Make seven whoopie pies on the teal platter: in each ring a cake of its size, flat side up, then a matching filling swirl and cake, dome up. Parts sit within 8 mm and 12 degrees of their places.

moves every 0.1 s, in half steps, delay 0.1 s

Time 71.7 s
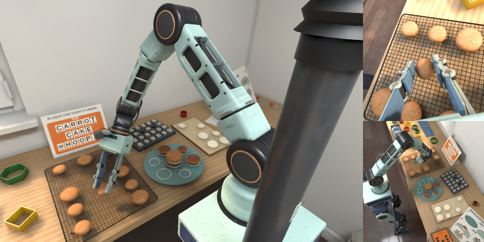C530 R436644379477583449409500540038e497516390

R496490493548500478500
R496494493549500477500
R497500492549500477500
R497504492549500476500
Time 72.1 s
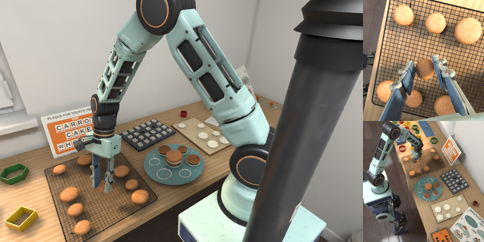C530 R435642378492598482408499540038e492506366

R497506492549502476500
R498508494549502477500
R499508496549500477500
R499510496549500477500
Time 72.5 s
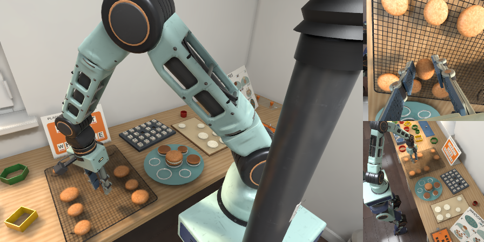C530 R435643377508598518409500540038e483508340

R499512498549500477500
R500514500551500475500
R500514500551500475500
R500518500548500480500
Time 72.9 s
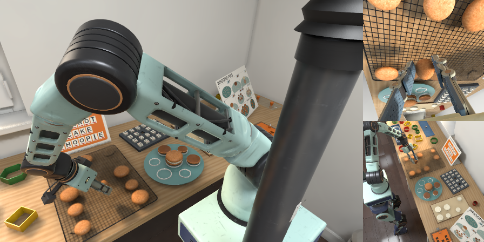C530 R434645377523583551408500540038e475521315

R502522499542500482500
R503526501531500486500
R501528502516500492500
R501524502508500497500
